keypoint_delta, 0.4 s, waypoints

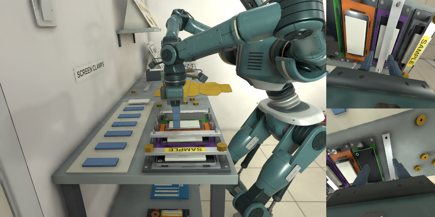R 28 256 858, 1 100 0, 9 0 100, 66. L 26 270 629, 0 100 -1, -9 -1 -100, 40. Base. Camera 343, -2 34 94, 100 7 0

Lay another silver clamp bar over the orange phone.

R401501627499500501499499501 L512477651502500503502499503 B500500500
